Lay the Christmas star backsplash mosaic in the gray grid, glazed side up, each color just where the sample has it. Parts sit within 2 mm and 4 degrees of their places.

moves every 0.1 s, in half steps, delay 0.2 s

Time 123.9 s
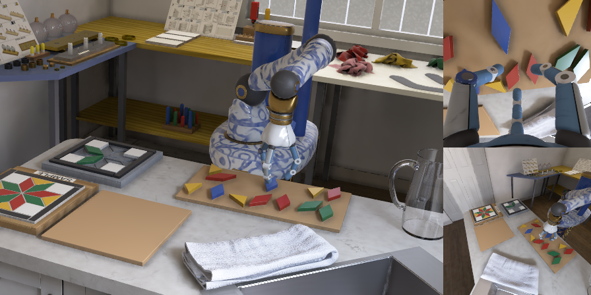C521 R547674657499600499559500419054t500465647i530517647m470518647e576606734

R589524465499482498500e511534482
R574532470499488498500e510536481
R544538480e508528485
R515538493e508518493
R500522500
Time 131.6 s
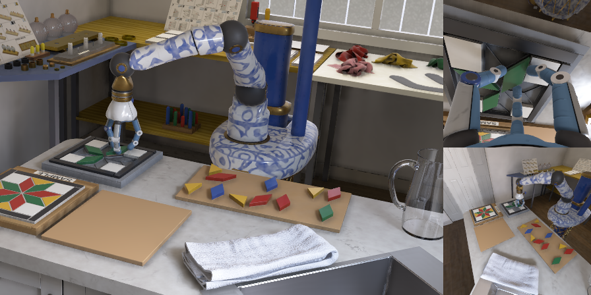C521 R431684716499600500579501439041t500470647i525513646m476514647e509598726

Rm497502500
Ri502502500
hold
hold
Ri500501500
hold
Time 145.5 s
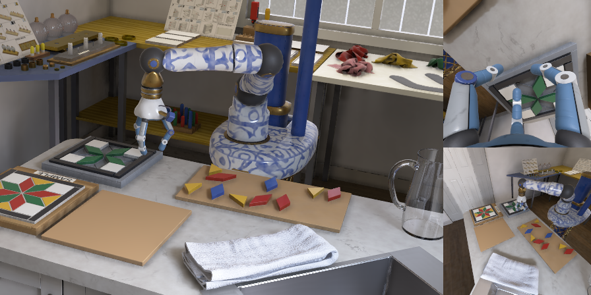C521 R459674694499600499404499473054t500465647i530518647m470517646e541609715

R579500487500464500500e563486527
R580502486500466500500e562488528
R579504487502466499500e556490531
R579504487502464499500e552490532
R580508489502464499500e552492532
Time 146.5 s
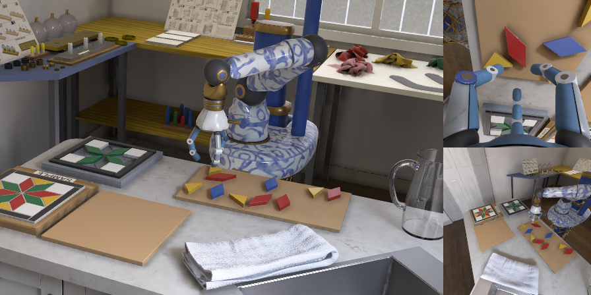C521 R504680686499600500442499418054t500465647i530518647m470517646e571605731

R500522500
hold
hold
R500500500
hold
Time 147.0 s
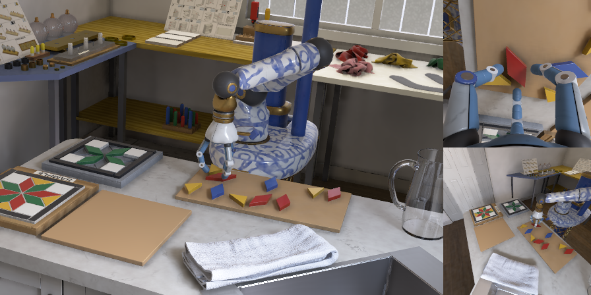C521 R506685685500600500444499417054t500465647i530518647m470517646e572606730

R500506500
R500512500
R498514501
R498512501
R500508500
hold
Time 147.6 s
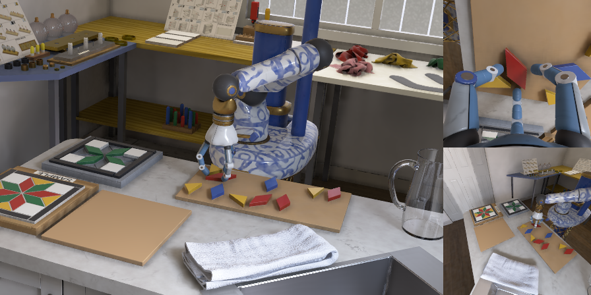C521 R506687685500600500444499417054t500465647i530518647m470517646e572607729

hold
Rt500503500i497498500m502499500
Rt500505500i496497500m504498500
Rt500505500i496497500
Rt500505500i496497500m504498500
Rt500505500i495498500m504498500
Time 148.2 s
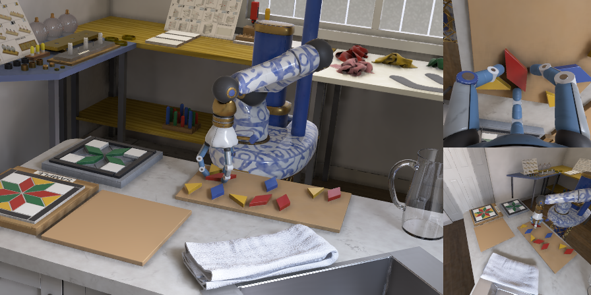C521 R506688685500600500444499417047t500469647i527515647m472516646e572607729

Rt500505500i495498500m504498500
Rt500500499i500500499m504498500
Rt500503499i496497498m503498499
Rt500506498i492495497m506496498
hold
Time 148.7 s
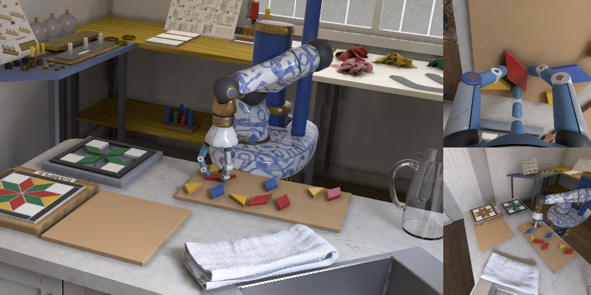C521 R506688685500600500444499417042t500471647i525515647m475514647e572607729

Rm505497498
Ri493495498
hold
hold
R498484501
R496466501
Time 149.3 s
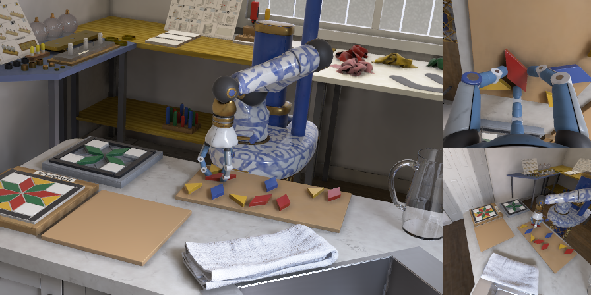C521 R506688685500600500444499417039t500473647i524514647m476514646e572607729

R477450507500502500500e487484503
R454444514500504500500e475484495
R426456519500508500500
R408472525500512500500i494494497m505498498
R397486528501512502500e433494468
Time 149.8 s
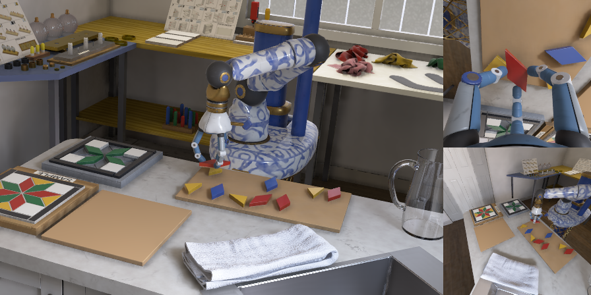C521 R496676688500600499441499419039t500473647i524514647m476514646e566603729

R397492528500512500500e429500467
R397496528500512500500e424502468
R396498530501512502500e423504472
R397500528500512503500e421508476
R397500528498514501500e416510480
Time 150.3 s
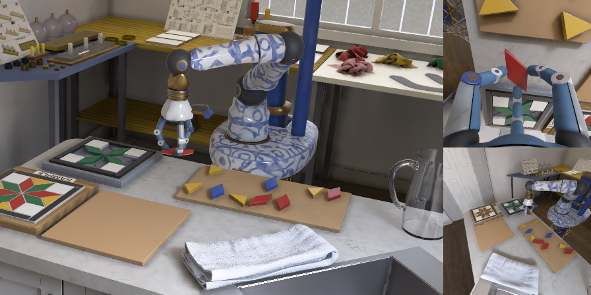C521 R465674697500600500431500428039t500472647i525514647m477514646e545602721

R399504530498512501500e413514483
R397508528498512501500e413518485
R403514526498510501500e414522490
R415522524500508503500
R445530516500506503500
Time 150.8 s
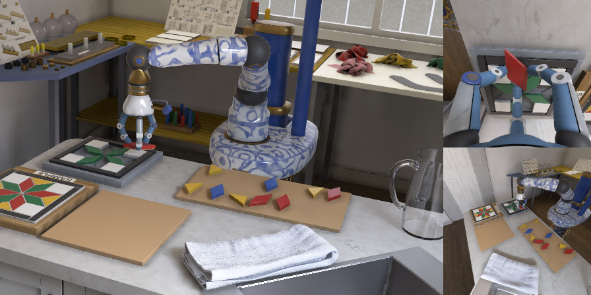C521 R437677705500600500424500435039t500472647i525514647m477514646e520607716

R476532505
R496522501m503497499
R500506500500500500500
hold
hold
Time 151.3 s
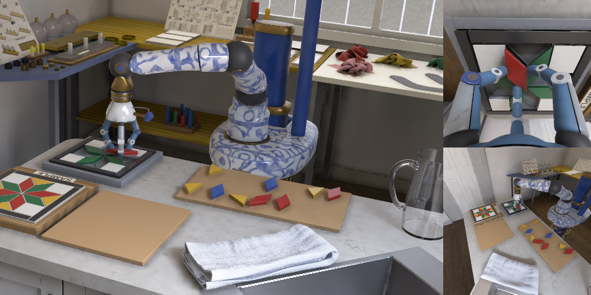C521 R432682707499600500422499437039t500472647i525514647m477514646e513610715

R500504500500502500500
R500508500
R500510500500502500500
R500510500
hold
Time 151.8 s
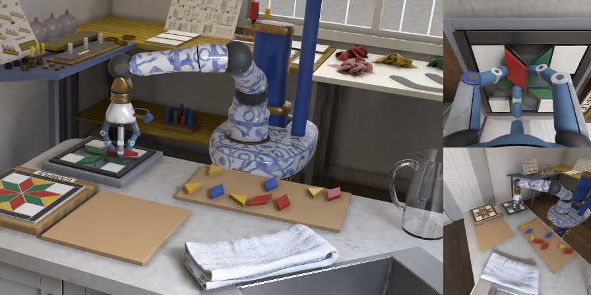C521 R432684707499600500422499438039t500472647i525514647m476513646e513611715

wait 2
Rt500503499i497498499m502499499
Rt500501500i499500500m501500500
Rt500499500i501500500m499500500
Rt500498500i501500500m498501500
R500500500t500497500i502501500m498501500
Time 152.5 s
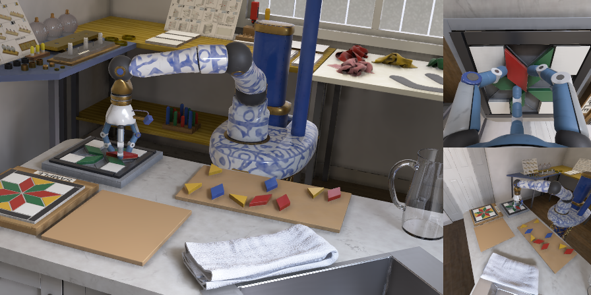C521 R432684707499600500422499438041t500472647i525515647m476514646e513611715

Rt500497500i502501500m497502500
Rt500496500i503502500m497502500
hold
hold
hold
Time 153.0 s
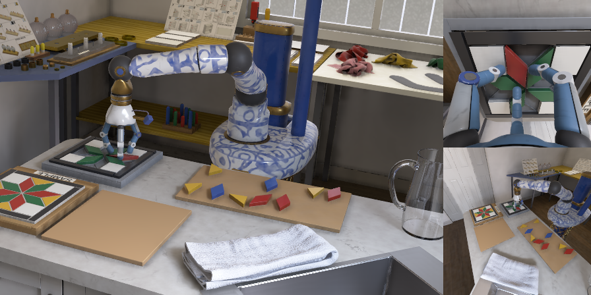C521 R432684707499600500422499438048t500467647i528516647m473515646e513611715

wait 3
Rt500504500i497499500m502499501
Rt500506500i495497500m504498501
Rt500506499m504498500
Rt500505500i495497500m505497500
Rt500504498i495497498m505497498
Rt500504499m505497498
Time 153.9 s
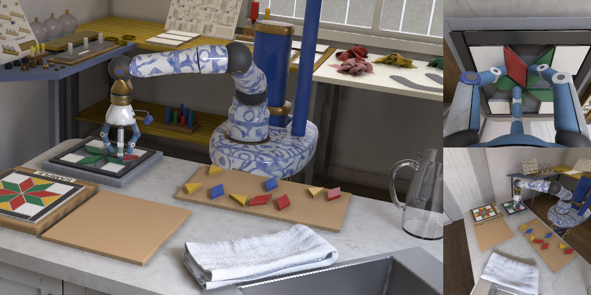C521 R432684707499600500422499438041t500472647i525514647m475514647e513611715

Rt500501500i499500500m501500500
hold
Rt500499501i501501501
hold
hold
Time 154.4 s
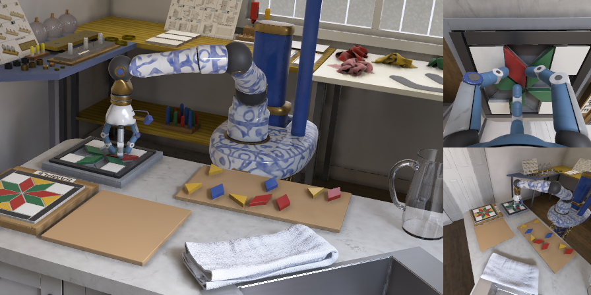C521 R432684707499600500422499438035t500475646i522513646m478513646e513611715

Rt500496500i503502500m497502500
Rt500492500i507504500m493504500
hold
hold
hold
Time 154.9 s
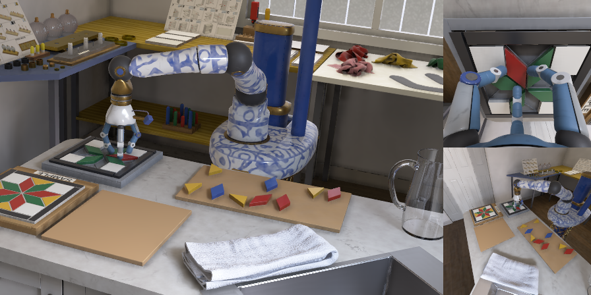C521 R432684707499600500422499438047t500468647i527516646m473516647e513611715

hold
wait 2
R501484502
R504470499t500498500i501501500m498501500
R525462489500498500500e525488502
R548460476503492500500
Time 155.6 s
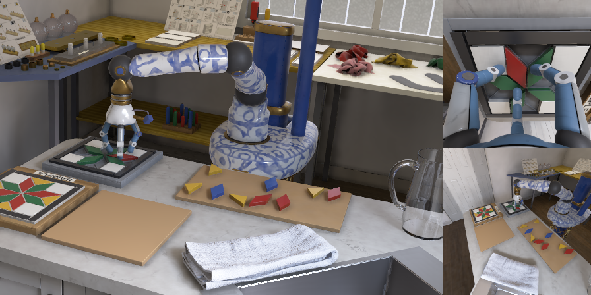C521 R432682707499600500422499438051t500467647i529517647m471517647e513610716

R573470465503484500500i501500500
R586482462500478500500e576478508
R591488458499474498500e577484510
R592492457500472497500e571486512
R594498456502472499500e571488515
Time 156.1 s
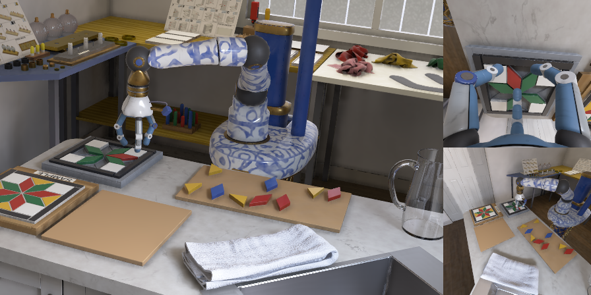C521 R449674699499600500431499428054t500465647i530517647m469518647e531605717

R594500458500472500500e568490518
R592500457500470500500e562492520
R592498457500472497500e557494520
R594498456500472497500e555496521
R592500457500472500500e551498522
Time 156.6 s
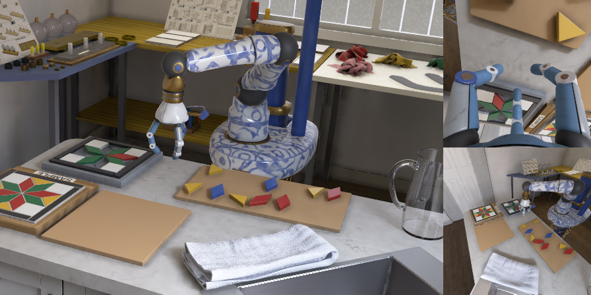C521 R475674686499600500453499412054t500465647i530517647m469518647e550602722

R592500457500470500500e548500522
R592500457499472498500e541500520
R594500458500472497500e539502517
R591500458500472497500e534506515
R592500457499472498500e530506513
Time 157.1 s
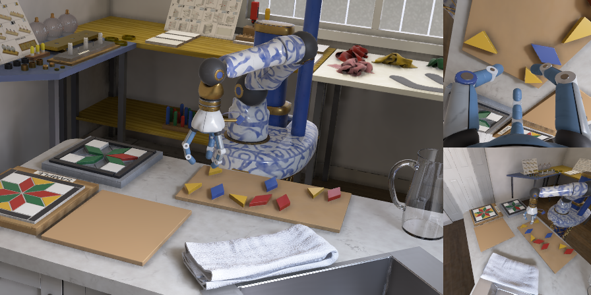C521 R503674672499600500481500402054t500465647i530517647m469518647e563602727

R594500456500472500500e529508512
R592502457500470500500e525512507
R592506457499470498500e522514504
R591508458499472498500e520516501
R591512458499474498500e517520496
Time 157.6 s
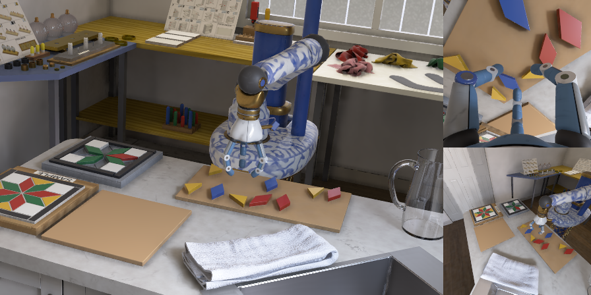C521 R528674660499600500508500400054t500465647i530517647m469518647e571606730

R583524462499480498500e516526491
R570534468499486498500e515530490
R541538480e511524491
R513536494e508516493
R500522500
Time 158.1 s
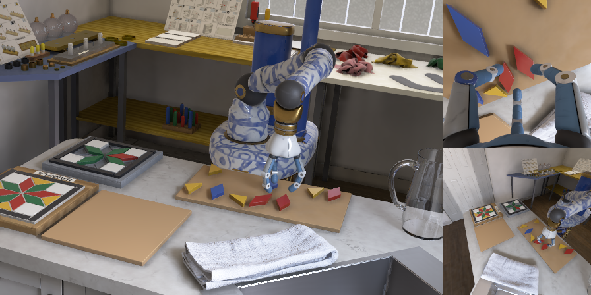C521 R548682650499600499525500403054t500465647i530517647m469518647e575613728

hold
hold
hold
R499506498500498500500
R499512498
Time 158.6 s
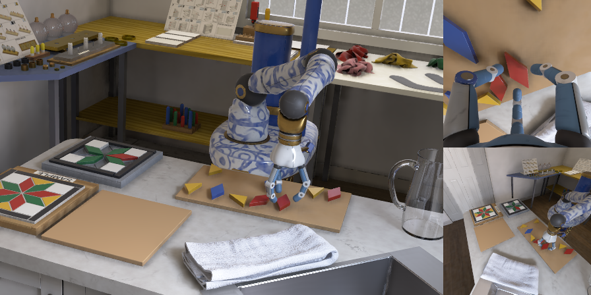C521 R549684650499600499525499403054t500465647i530517647m469518647e576614727

R500514500
R500512500
R500508500502498499500
hold
R498500501500500500500
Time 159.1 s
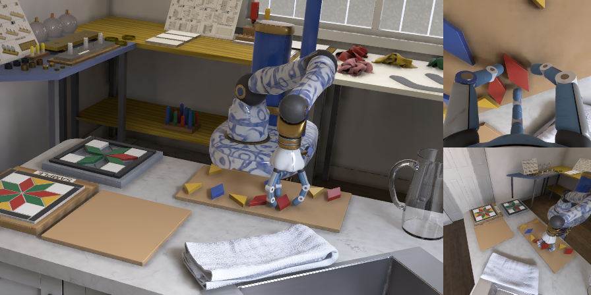C521 R548688650500600500526500404054t500465647i530517647m469518647e576615726

Rt500503500i498499500m502498500
Rt500505500i496498500m504497500
Rt500505500
Rt500505500i496498500m504498500
Rt500505500i496498500m504498500
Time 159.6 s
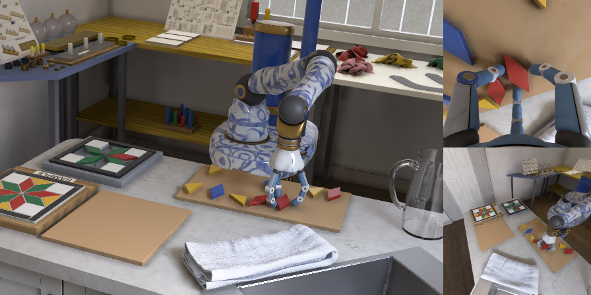C521 R548688650500600499526500404047t500469647i527516647m472516647e576615727

Rt500505500i496498500m504498500
Rt500501500i500499500m504498500
Rt500502499i498498499m502499499
Rt500505498i493496498m506497498
Rt500505498i494497498m504498498
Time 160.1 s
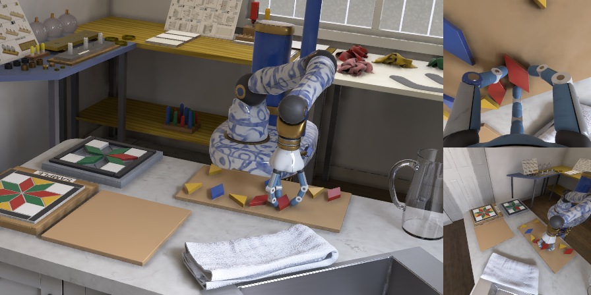C521 R548688650500600499526500403041t500472647i526515647m476514647e576615727

Rt500504499
hold
hold
R500480500
R496460501
R472448511500504500500
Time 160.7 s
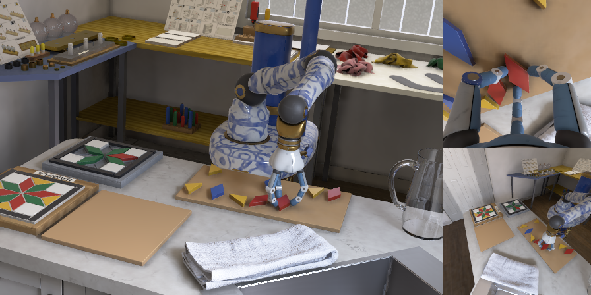C521 R548687650500600500526500403040t500473647i525515647m476514646e575614727

R445446522500510500500e484470509
R420458530500516500500t500504499i494496498m505498499e482474507
R405476535500524500500t500505498i494495497m506497498e479476503
R400486537500528500500i493495497e475480498
R398492538501528502500e472486492
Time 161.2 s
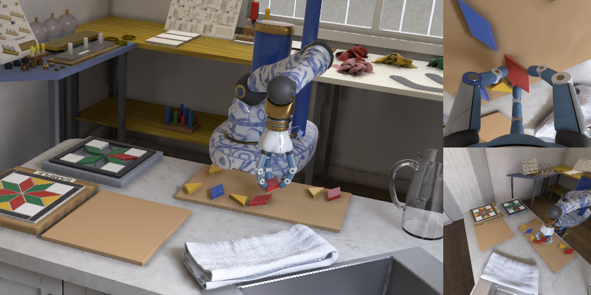C521 R535675656500600499517499401039t500473647i525515647m476514646e571607729

R399496540501528502500e470490489
R399498540500528500500m506498498e467492486
R399498540500528500500e463496482
R400500537501528502500
R400500537501528502500
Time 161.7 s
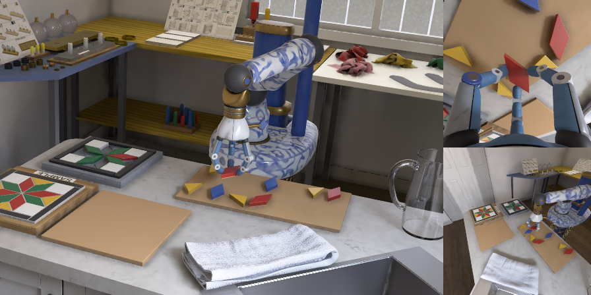C521 R504674668500600499487499401039t500474646i525515646m476514646e562603726

R398498538501528502500e452502478
R398498538501528502500e448506477
R398500538500528500500e442508476
R399500540500528500500e439508479
R399500540501528502500e433508481
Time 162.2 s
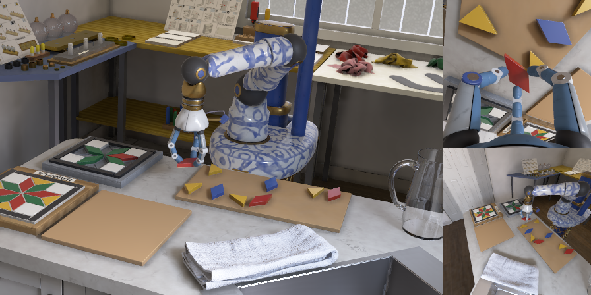C521 R476674679500600500461500408039t500474646i525515646m476514646e546604720

R398500538500528503500e429512482
R400498537498528501500e426514485
R401498538498528501500e421516489
R398500538501528502500e417518493
R398500538501528502500e415520497
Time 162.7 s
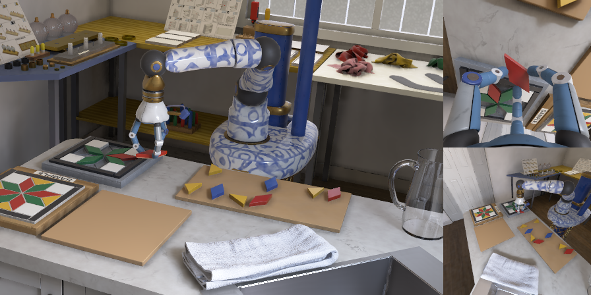C521 R451674689500600499440500420039t500474646i525515646m476514646e526607715

R398502538498528501500e412522502
R399504540498528501500e410526509
R399508540498526501500e410530515
R402514537498522501500
R414522532498514501500
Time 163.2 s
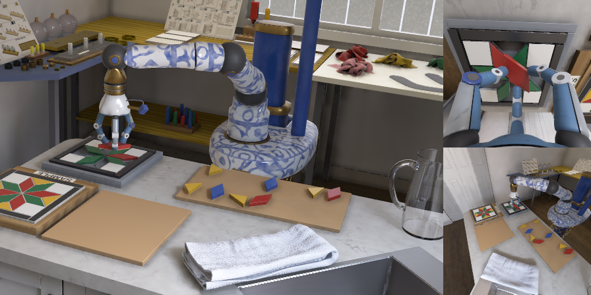C521 R423674700500600500421500439039t500474646i525515646m476514646e500615717

R446530520500506503500
R477534507
R494522500
R498506501
hold
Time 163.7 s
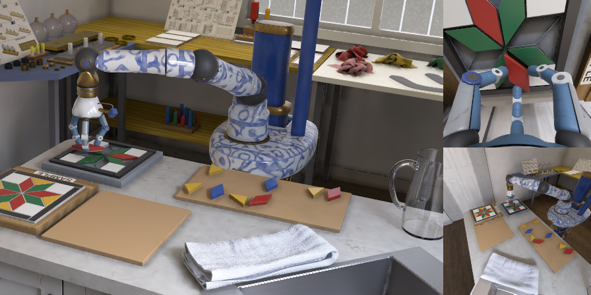C521 R408682706499600500416499446039t500474646i525515646m476514646e488620721

hold
R502508499
R502516499500502500500
hold
R500502500
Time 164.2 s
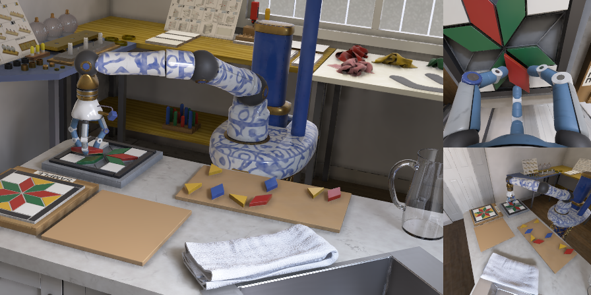C521 R408684706499600500415499447039t500474646i525515646m476514646e489621720

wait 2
Rt500502499i497498499m503499499
R501500502t500499500i499500500m501500500
Ri501500500m499501500
Rt500498500i501501500m498501500
Rt500498500i502501500m498501500
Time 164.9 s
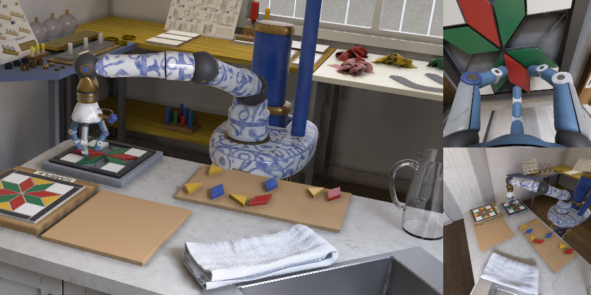C521 R408684706499600500415499447041t500472646i526515647m476514646e489621720

Rt500497500i502501500m497502500
Rt500495500i503502500m496502500
Ri502501500
Rt500497500
Ri501500500m499501500
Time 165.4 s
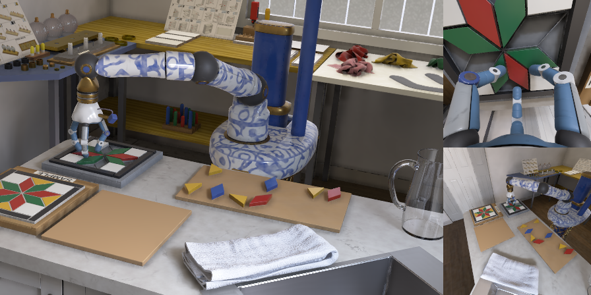C521 R408684706499600500415499447049t500468646i528517647m472516646e489621720

hold
hold
R500484500
R504468499t500499500i501501500m499501500e501492502
R529458488e525484492
R557460474
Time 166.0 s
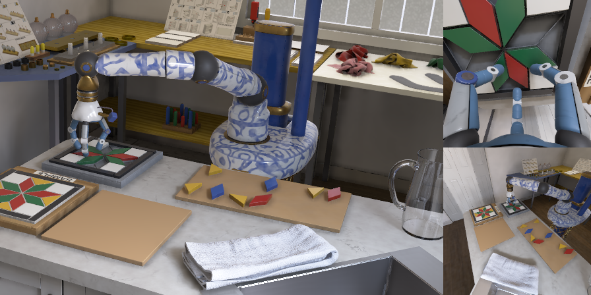C521 R409680706499600500415499447053t500466646i530517647m470517646e489620720

R582470466500504500500
R595482463502506499500
R599490459502506499500e591482479
R601494457500508500500e592490481
R601498457500508500500e590490488
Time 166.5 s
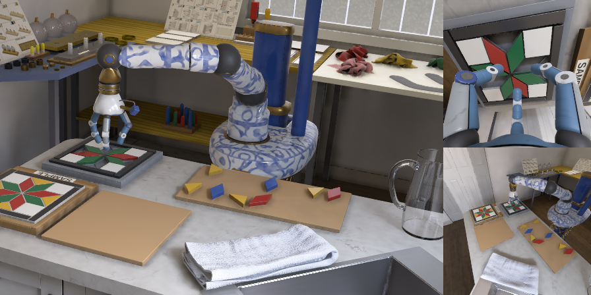C521 R430674697499600500413499450054t500465646i530518647m470518646e510613715

R601500460502506499500e584490496
R599500459500506497500e581494499
R601500457500508497500e579498503
R601500457502508499500e577500507
R599500459502506499500e574502509
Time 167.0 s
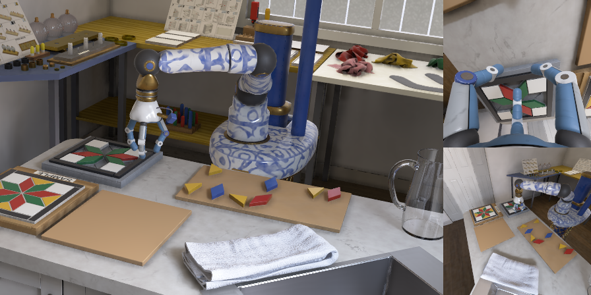C521 R458674685499600499410499456054t500465646i530518647m470518646e535610713

R598500460500506500500e570504511
R599500459500508500500e568506515
R602500459500508497500e563508514
R601498457500506497500e558510515
R599500459500506500500e554510517
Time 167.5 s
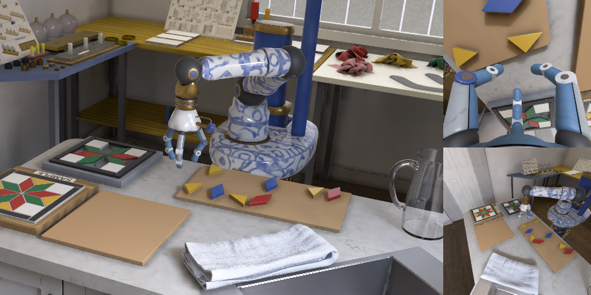C521 R485674673499600500407499463054t500465646i530518647m470518646e554612717

R598500460500506500500e550512518
R599500459499506498500e544512514
R599504459499508498500e540514513
R599508459499508498500e536518511
R598512460499506498500e531520508
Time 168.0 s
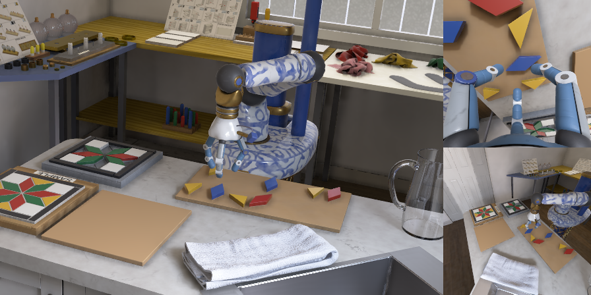C521 R513674661499600500405499469054t500465646i530518647m470518646e568616721

R591522461500504500500e527522506
R577532467500504500500e523526502
R547540481e516522500
R518538493e510518499
R503524500e505512496
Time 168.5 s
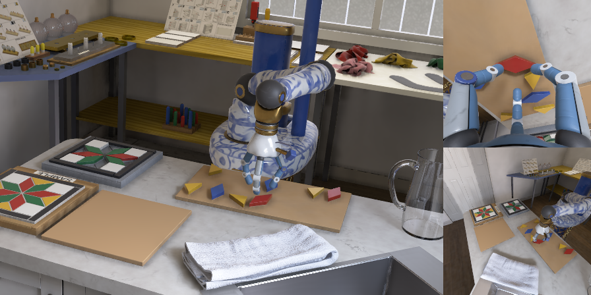C521 R535681651498600500404498473054t500465646i530518647m470518646e575622722

R500508500
hold
hold
R498506501
R497512500500498497500
R497512500
